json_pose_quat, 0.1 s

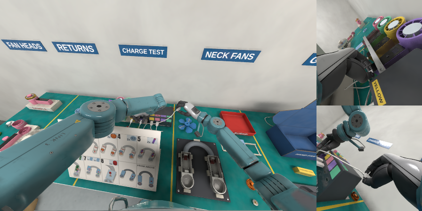R 575 -127 120, 57 51 -64, 48 43 77, 12, tips 15 34 124, 21 60 124, 3 60 125. L 536 112 52, 0 5 -100, -8 -100 -5, 5, tips 11 -36 123, 21 -55 125, 8 -57 126. Base. Head 0 46. Camera 132 1 608, 70 0 -72, 0 -100 0
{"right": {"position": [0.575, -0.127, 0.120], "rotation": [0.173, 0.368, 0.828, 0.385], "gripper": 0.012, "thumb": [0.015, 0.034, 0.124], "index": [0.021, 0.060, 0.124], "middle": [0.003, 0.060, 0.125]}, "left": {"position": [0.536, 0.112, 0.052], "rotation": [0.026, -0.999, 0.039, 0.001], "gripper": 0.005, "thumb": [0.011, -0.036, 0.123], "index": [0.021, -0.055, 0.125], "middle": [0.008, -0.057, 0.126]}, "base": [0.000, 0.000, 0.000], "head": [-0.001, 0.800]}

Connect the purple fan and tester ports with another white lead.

{"right": {"position": [0.577, -0.128, 0.118], "rotation": [0.172, 0.369, 0.828, 0.385], "gripper": 0.000, "thumb": [0.016, 0.049, 0.119], "index": [0.020, 0.051, 0.121], "middle": [0.004, 0.055, 0.123]}, "left": {"position": [0.544, 0.111, 0.053], "rotation": [0.025, -0.999, 0.042, -0.005], "gripper": 0.000, "thumb": [0.020, -0.075, 0.102], "index": [0.020, -0.030, 0.111], "middle": [0.005, -0.040, 0.117]}, "head": [0.000, 0.797]}
